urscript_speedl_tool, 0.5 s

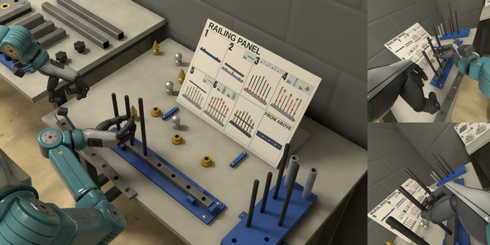R -163 970 930, 59 9 80, 80 4 -60, 6, tips 15 35 124, 24 56 126, 6 57 125. L -334 946 982, 6 97 -25, -98 0 -21, 23, tips 17 -20 106, 16 -74 108, 6 -43 74. Base. Camera 1117, 0 73 69, 100 0 0

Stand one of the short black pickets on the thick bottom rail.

speedl(in_tool([0.000, 0.001, 0.001, 0.03, 0.00, 0.00]), a=5) # right
rq_move(220) # right
set_thumb([-0.006, -0.042, 0.014]) # right
set_index([0.004, 0.025, 0.007]) # right
set_middle([0.001, 0.024, 0.009]) # right
speedl(in_tool([0.000, 0.000, 0.000, 0.00, 0.00, 0.00]), a=5) # left
rq_move(193) # left
set_thumb([0.000, 0.000, 0.000]) # left
set_index([0.000, 0.000, 0.000]) # left
set_middle([0.000, 0.000, 0.000]) # left
set_base([0.000, 0.000, 0.000])
